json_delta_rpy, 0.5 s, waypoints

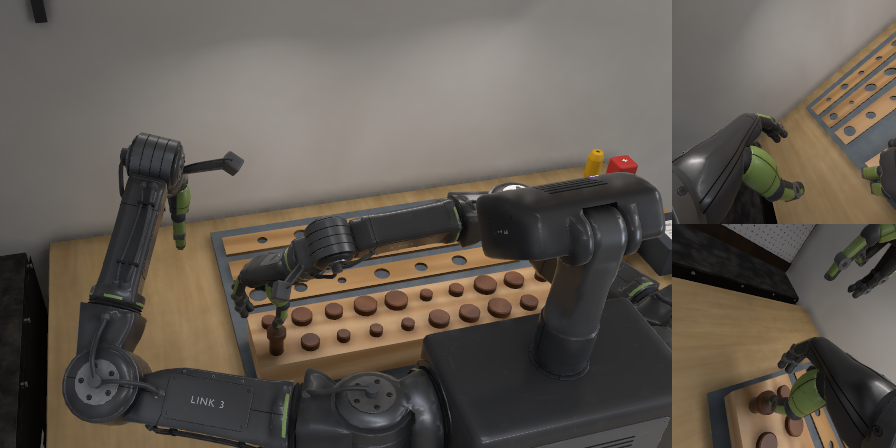R 402 285 146, 3 4 -100, 70 71 5, 42, tips 15 18 125, 23 75 126, 6 75 125, -10 40 66, -21 39 59. L 501 394 281, 3 0 -100, -100 9 -3, 71, tips 15 -4 124, 23 -89 125, 6 -90 125, -10 -40 66, -22 -39 59. Base. Camera -486 434 1035, 75 -23 -61, -27 -96 3

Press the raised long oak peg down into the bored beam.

{"right": {"position": {"x": 0.3, "y": -0.1, "z": -29.3}, "thumb": {"thumb_x": 0.1, "thumb_y": 0.1, "thumb_z": 0.0}, "index": {"index_x": 0.0, "index_y": 0.2, "index_z": 0.0}, "middle": {"middle_x": -0.5, "middle_y": 0.8, "middle_z": 0.0}, "ring": {"ring_x": -0.1, "ring_y": 0.0, "ring_z": 0.0}, "little": {"little_x": 0.6, "little_y": -0.1, "little_z": -1.1}}, "left": {"position": {"x": -0.8, "y": -0.5, "z": 0.5}, "rotation": {"roll": 0.1, "pitch": 0.0, "yaw": -0.5}, "thumb": {"thumb_x": -0.1, "thumb_y": -0.3, "thumb_z": 0.0}, "index": {"index_x": 0.0, "index_y": -0.2, "index_z": 0.0}, "middle": {"middle_x": 0.0, "middle_y": -0.2, "middle_z": 0.0}, "ring": {"ring_x": 0.0, "ring_y": -0.1, "ring_z": -0.2}, "little": {"little_x": 0.5, "little_y": 0.1, "little_z": -0.9}}, "base": {"forward": -0.6, "left": -0.1, "turn_left": 0.0}}
